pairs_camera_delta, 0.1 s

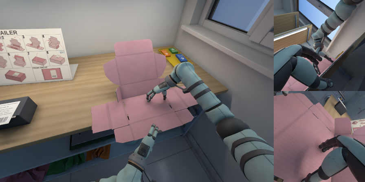R 109 46 616, -5 69 72, -99 7 -14, 80, tips 13 -7 104, 18 86 105, 4 85 105. L 70 188 482, 36 -12 93, -28 93 23, 50, tips 12 -8 105, 18 -71 106, 3 -70 105. Base. Head -7 33. Camera 1284, 3 -70 -72

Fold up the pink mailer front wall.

R: position x=+0 y=+8 z=+8 rotation rx=-0.5 ry=+1.1 rz=-1.1 grip=-1 thumb thumb_x=+1 thumb_y=+2 thumb_z=+1 middle middle_x=+0 middle_y=+5 middle_z=+1 | L: position x=-2 y=-18 z=+14 rotation rx=-0.3 ry=-0.2 rz=-0.2 grip=+1 thumb thumb_x=+0 thumb_y=+0 thumb_z=+0 index index_x=+0 index_y=+0 index_z=+0 middle middle_x=+0 middle_y=+0 middle_z=+0 | base forward=+0 left=+0 turn_left=+0.0
